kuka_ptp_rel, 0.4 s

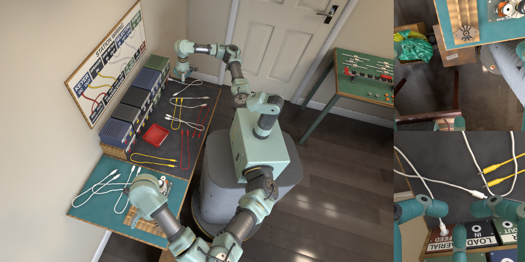R joints 65 94 -58 95 133 -119 13, 328 -604 130, -1 0 -100, 87 50 -1, 29, tips 0 -23 133, 19 11 133, -19 11 133. L joints 121 48 -93 97 -118 136 -90, 458 280 310, 0 0 -100, 0 -100 0, 142, tips 0 82 147, 71 -41 147, -71 -41 147. Torso joints 260. Base. Camera 359 513 1190, -8 -56 -83, -100 6 5

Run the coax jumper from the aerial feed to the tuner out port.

R: PTP_REL {A1 -1.78, A2 -4.99, A3 0.16, A4 -3.83, A5 -3.47, A6 1.96, A7 -28.13}
R: GRIP(16.0)
R: SET_thumb({thumb_x 0.0, thumb_y 1.6, thumb_z -0.9})
R: SET_index({index_x -4.4, index_y -2.1, index_z -2.6})
R: SET_middle({middle_x 3.9, middle_y -2.0, middle_z -2.5})
L: PTP_REL {A1 0.03, A2 0.05, A3 0.02, A4 0.08, A5 0.01, A6 0.02, A7 0.04}
